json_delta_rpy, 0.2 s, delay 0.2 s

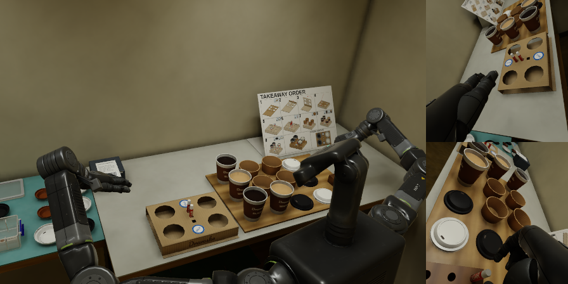R 437 -557 122, 0 0 -100, 51 86 0, 18, tips 15 24 124, 15 70 125, 6 44 74, -10 40 66, -22 39 60. L 501 397 220, 0 0 -100, -43 90 0, 30, tips 56 -104 75, 26 -143 96, 4 -153 102, -18 -145 97, -40 -123 85. Base. Camera -311 611 933, 70 -49 -51, -54 -84 7

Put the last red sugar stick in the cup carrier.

{"right": {"position": {"x": 0.1, "y": 0.1, "z": -5.4}}, "left": {"grip": 0.30}}
